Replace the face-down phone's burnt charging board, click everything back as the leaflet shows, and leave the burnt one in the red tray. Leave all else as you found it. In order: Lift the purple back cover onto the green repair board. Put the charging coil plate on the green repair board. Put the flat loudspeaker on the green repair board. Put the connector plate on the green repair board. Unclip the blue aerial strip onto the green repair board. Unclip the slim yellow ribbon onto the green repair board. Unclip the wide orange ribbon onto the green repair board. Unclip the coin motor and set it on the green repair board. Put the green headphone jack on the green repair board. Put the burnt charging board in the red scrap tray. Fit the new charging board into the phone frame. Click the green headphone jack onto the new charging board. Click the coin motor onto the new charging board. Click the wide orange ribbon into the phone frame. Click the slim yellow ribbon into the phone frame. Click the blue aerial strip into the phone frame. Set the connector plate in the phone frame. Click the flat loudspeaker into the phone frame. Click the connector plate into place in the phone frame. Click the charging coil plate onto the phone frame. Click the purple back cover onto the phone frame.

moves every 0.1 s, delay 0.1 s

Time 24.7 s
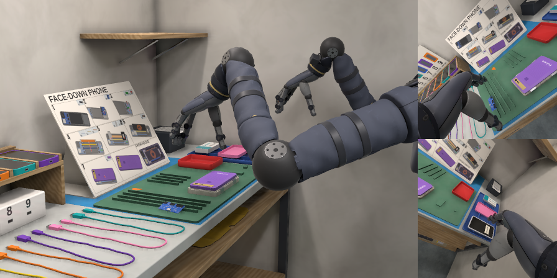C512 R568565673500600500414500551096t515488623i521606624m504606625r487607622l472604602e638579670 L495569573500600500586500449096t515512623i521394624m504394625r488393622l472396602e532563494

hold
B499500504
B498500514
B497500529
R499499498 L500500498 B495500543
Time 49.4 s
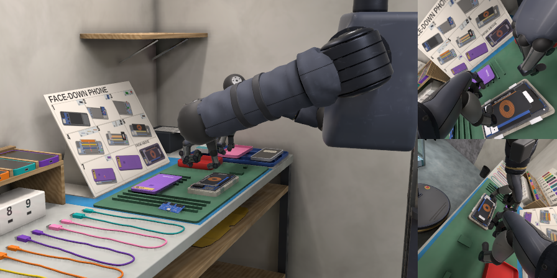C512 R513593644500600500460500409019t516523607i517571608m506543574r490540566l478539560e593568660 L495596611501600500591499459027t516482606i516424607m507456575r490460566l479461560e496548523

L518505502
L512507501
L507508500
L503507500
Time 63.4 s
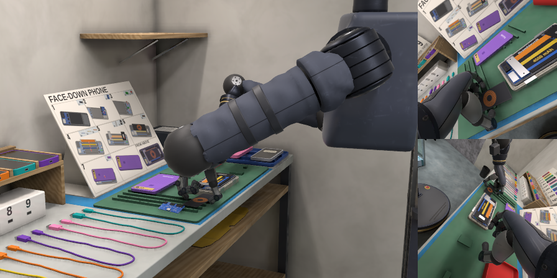C512 R513593645500600500460500409019t516523607i517571608m506543574r490540566l478539560e593568660 L493607576501600499591499459038t515491612i516419611m507456574r490460566l478461559e491555488

L500492500t500497498
L500497500
hold
hold
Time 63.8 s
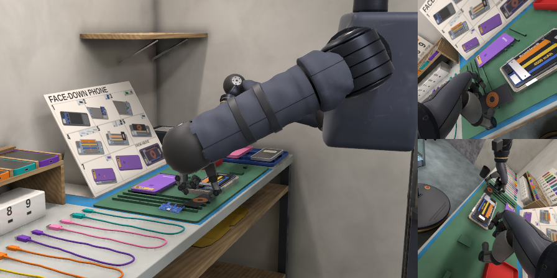C512 R513593645500600500460500409019t516523607i517571608m506543574r490540566l478539560e593568660 L493604576501600499591499459035t515487610i516419611m507456574r490460566l478461559e490554489

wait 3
R494503479
R487507460
R486511455
R488513462
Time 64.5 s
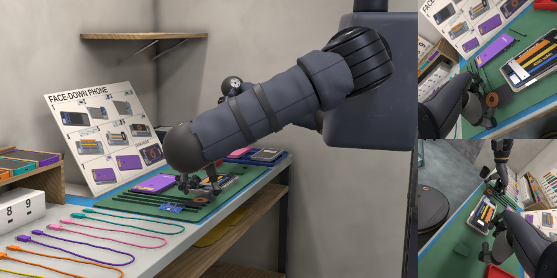C512 R509595634500600500460500409019t516523607i517571608m506543574r490540566l478539560e589572656 L493604576501600499591499459035t515487610i516419611m507456574r490460566l478461559e490554489

R494513478
R498509493
R500505500
R500502500
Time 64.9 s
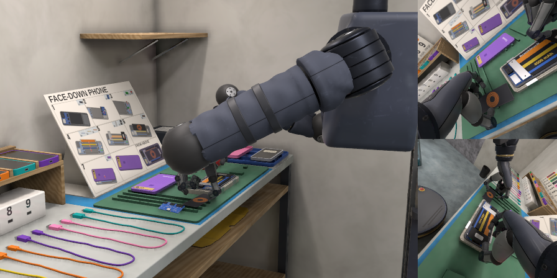C512 R507600626500600500460500409020t516523607i517571608m506543574r490540566l479539560e588574654 L493604576501600499591499459035t515487610i516419611m507456574r490460566l478461559e490554489

hold
hold
hold
hold
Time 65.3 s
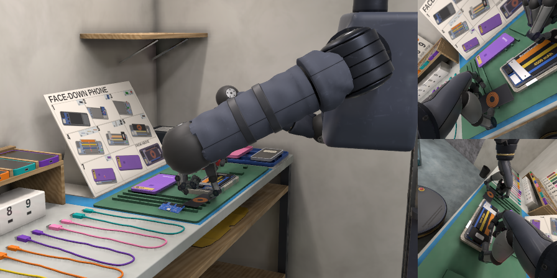C512 R507600626500600500460500409020t516523607i517571608m506543574r490540566l479539560e588575653 L493604576501600499591499459035t515487610i516419611m507456574r490460566l478461559e490554489

hold
R500506500
R501512500
R501512500
R500509501
